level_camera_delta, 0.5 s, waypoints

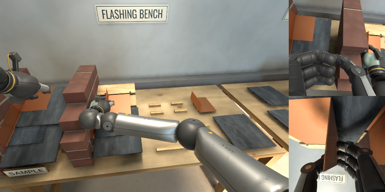R -203 452 573, -2 39 92, -99 9 -6, 0, tips 0 -9 145, 23 7 146, 0 6 146, -23 5 146. L -365 277 415, -8 67 74, 99 -2 12, 0, tips 0 0 145, 23 -11 108, 0 -11 108, -23 -11 108. Base. Head -10 35. Camera 667, 0 58 81, 100 0 0

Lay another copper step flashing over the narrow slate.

R500500500500500500519t500489500i500510500m500511500r500512500 L500500500500500500501t500500500i500500501m500500500r500500501 B500500500 E500500
